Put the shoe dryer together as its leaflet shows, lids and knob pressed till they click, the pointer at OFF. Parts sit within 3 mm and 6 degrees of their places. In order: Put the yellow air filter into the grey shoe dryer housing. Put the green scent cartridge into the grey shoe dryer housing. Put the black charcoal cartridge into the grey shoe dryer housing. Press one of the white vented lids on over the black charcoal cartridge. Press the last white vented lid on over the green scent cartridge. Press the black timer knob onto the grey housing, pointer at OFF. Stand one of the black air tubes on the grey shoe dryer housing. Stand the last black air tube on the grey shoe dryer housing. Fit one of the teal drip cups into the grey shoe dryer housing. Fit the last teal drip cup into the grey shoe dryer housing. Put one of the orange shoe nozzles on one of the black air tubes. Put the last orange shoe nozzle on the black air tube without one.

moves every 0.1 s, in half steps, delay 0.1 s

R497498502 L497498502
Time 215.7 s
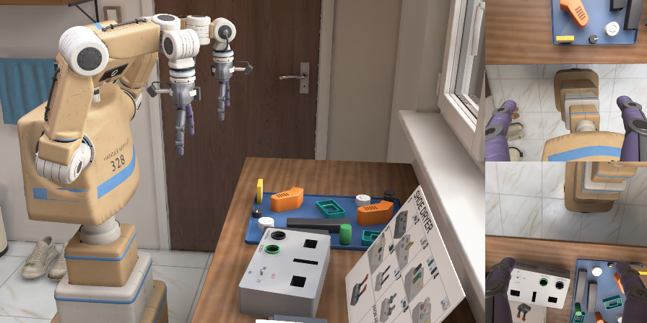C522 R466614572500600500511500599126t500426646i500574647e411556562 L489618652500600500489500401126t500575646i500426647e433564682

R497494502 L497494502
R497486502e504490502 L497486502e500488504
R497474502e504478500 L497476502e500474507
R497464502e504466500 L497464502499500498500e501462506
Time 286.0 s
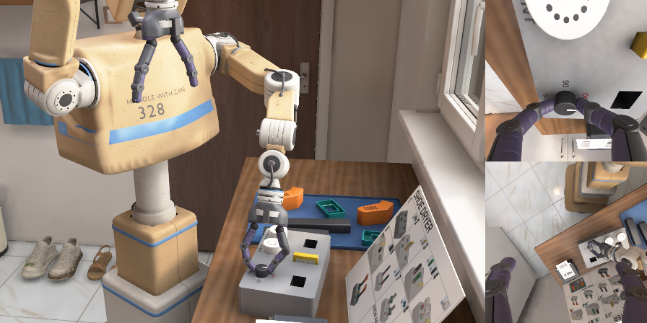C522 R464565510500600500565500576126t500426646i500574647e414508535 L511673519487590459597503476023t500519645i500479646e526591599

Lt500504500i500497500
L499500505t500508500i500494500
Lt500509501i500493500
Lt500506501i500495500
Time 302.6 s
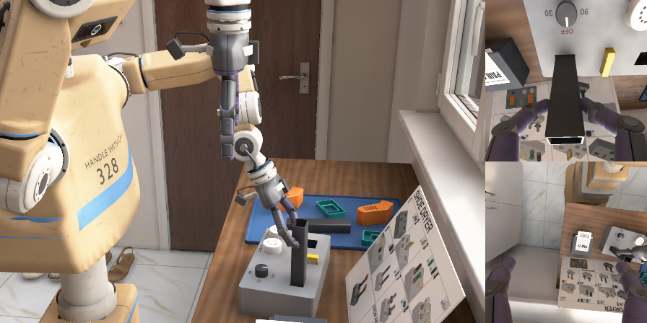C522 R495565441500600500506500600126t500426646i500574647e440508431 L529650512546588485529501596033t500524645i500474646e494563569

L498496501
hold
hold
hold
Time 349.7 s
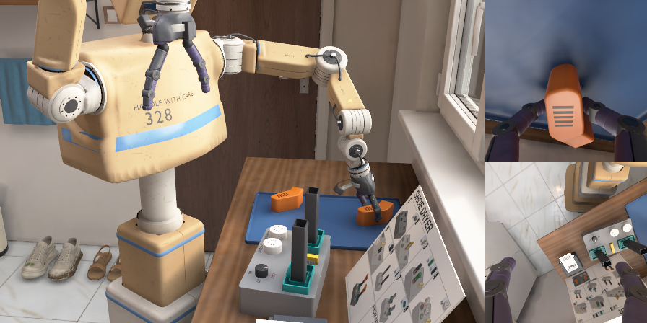C522 R470565497500600500565500576126t500426646i500574647e420508521 L596688610533594509474500597034t500525645i500474646e564585643

hold
L497476499
L497454499498500501500
L492424493491498501500e503456526
L484406484483496503500e502446540
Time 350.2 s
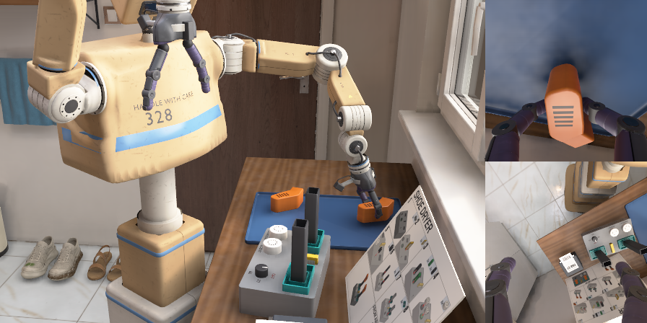C522 R470565497500600500565500576126t500426646i500574647e420508521 L596683609533594508474501597034t500525645i500474646e564582644

L472398468474494503500e500450544
L461400453470494504500
L453404442466494506500
L449412435464494509500
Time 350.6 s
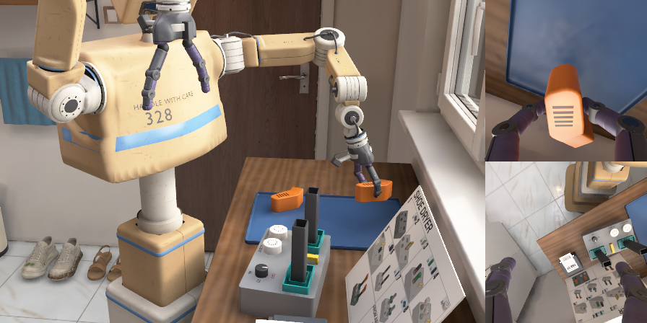C522 R470565498500600500565500576126t500426646i500574647e420508521 L591664603532595493471517594034t500525645i500474646e563572654

L446422430462494510500
L443426425460492511500
L440432424459492512500e495488512
L438434420458494515500
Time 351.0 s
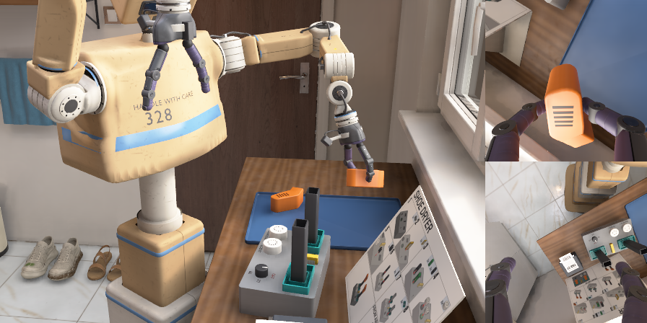C522 R470565497500600500565500576126t500426646i500574647e420508521 L581647588527591469465539585034t500525645i500474646e562568660

L434438418459496517500
L434444418459496517500
L433446416457496518500
L435452415458498520500e504512491
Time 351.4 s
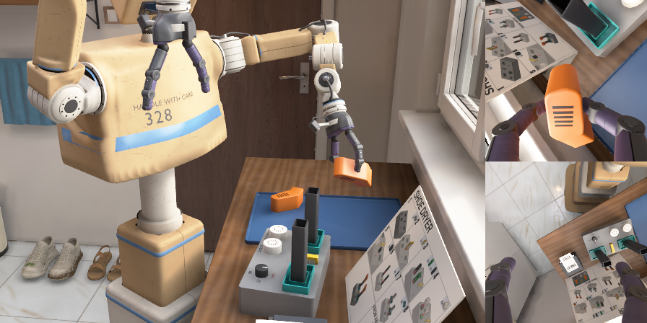C522 R470565497500600500565500576126t500426646i500574647e420508521 L568634570519581444456558568034t500525645i500474646e562567661

L431454413459498521500
L431456413461498520500
L430460411462500522500
L429464409462500522500
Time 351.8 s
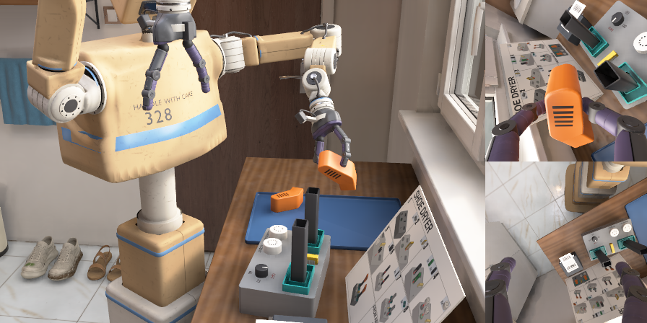C522 R470565497500600500565500576126t500426646i500574647e420508521 L554625551511564424445568550034t500525645i500474646e563570657

L431470408462502522500e506544446
L430474407464502521500
L431482408468502521500
L431492413472504519500
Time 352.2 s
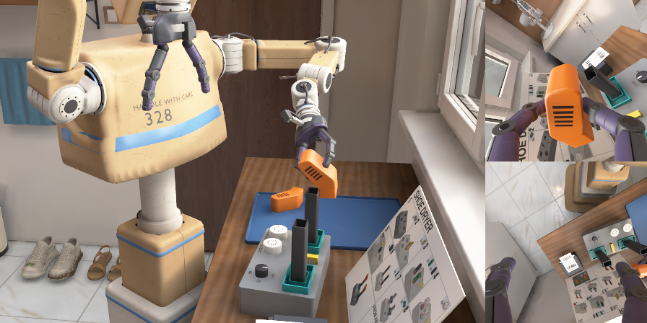C522 R470565497500600500565500576126t500426646i500574647e420508521 L540618531501544410435568532034t500525645i500474646e564578645

L441506426476504514500e484566436
L456516444481502511500e481556446
L474522467e485544470
L485524486494500501500e488534484
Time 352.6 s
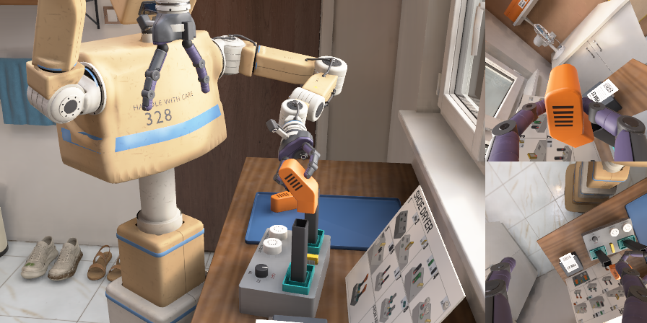C522 R470565497500600500565500576126t500426646i500574647e420508521 L528618515495528404428565523034t500525645i500474646e561590631

L494514497
hold
hold
hold
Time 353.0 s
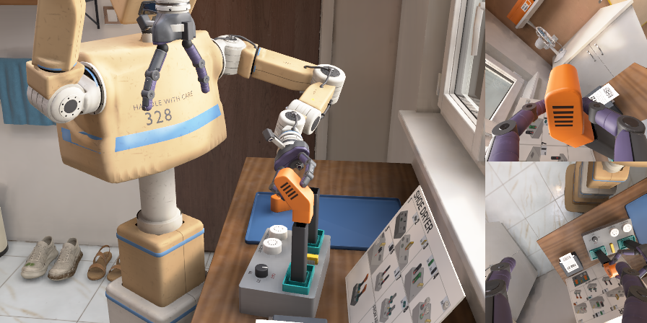C522 R470565497500600500565500576126t500426646i500574647e420508521 L527622513495526403427565521034t500525645i500474646e560594629

hold
L499500503
hold
hold
L498498501
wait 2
L496500500
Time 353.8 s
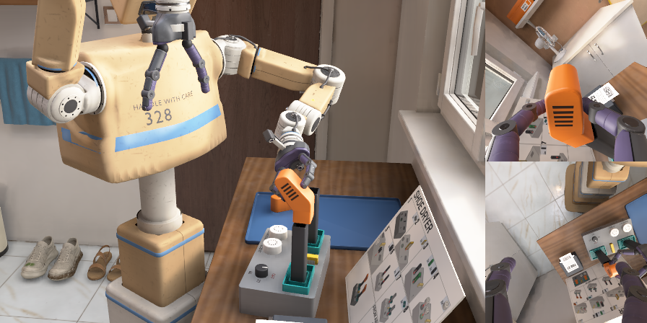C522 R470565497500600500565500576126t500426646i500574647e420508521 L527622513495526403427565521034t500525645i500474646e560595629

L495502499
L493506500501500502500
L493506500503500501500
L493508500
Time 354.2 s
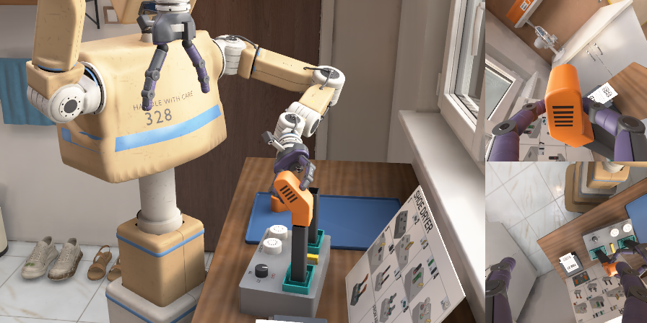C522 R470565497500600500565500576126t500426646i500574647e420508521 L526624513495526404427564522034t500525645i500474646e560595629

L496508500
L497508502
L498506501
L498508501
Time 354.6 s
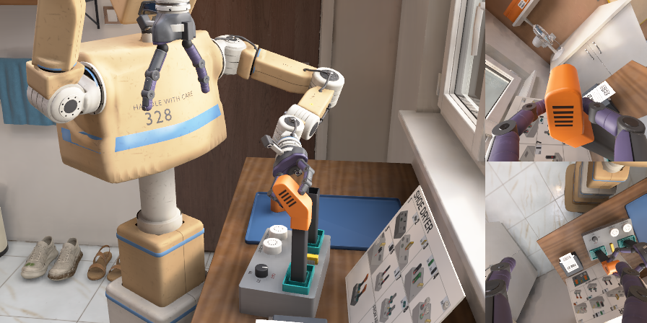C522 R470565497500600500565500576126t500426646i500574647e420508521 L526626513495527404427565522034t500525645i500474646e559597628

L498508501
L498508501
L498508501
L497508502
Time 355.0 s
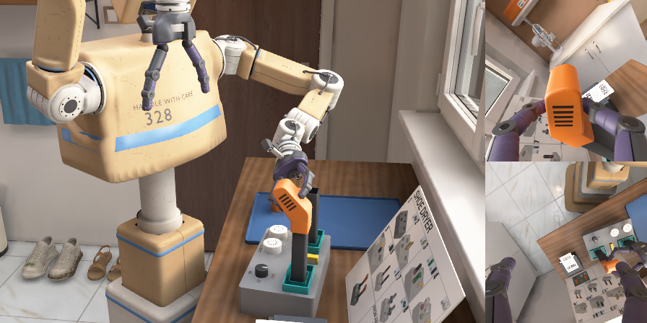C522 R470565497500600500565500576126t500426646i500574647e420508521 L526628513495527404427565522034t500525645i500474646e559598629

L497508502
L498508501
L498508501
L498508501
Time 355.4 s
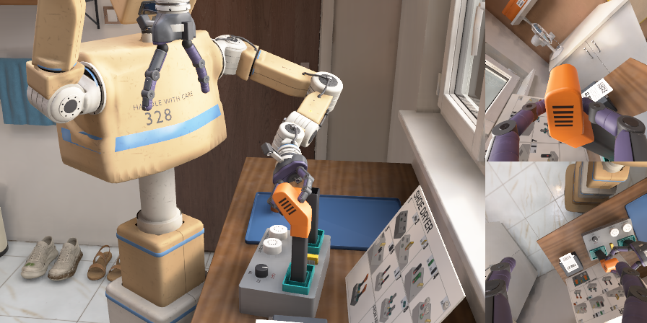C522 R470565497500600500565500576126t500426646i500574647e420508521 L526630513495527404427565522034t500525645i500474646e558600629

L498508501
hold
L499504503
L499498503
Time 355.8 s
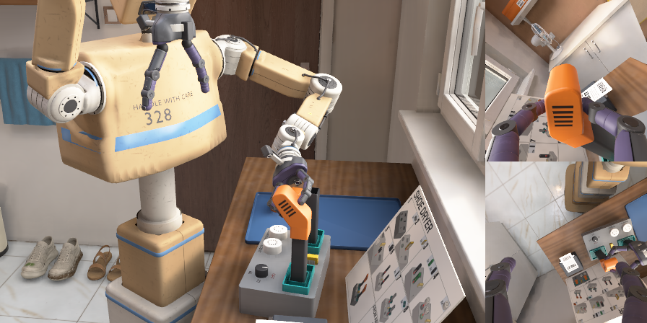C522 R470565497500600500565500576126t500426646i500574647e420508521 L526631513495526404427565522034t500525645i500474646e558601629

hold
L498498501500500500500
hold
hold
hold
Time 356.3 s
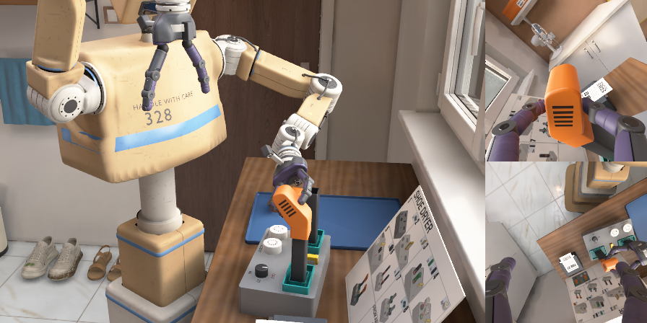C522 R470565497500600500565500576126t500426646i500574647e420508521 L526631513495526404427565522034t500525645i500474646e558601629

Lt500484495i500525491
Lt500498500i500503500
Lt500502500i500498500
Lt500504500i500497500
Lt500506500i500496500
Lt500506500i500496500
L498496501t500504500i500497500
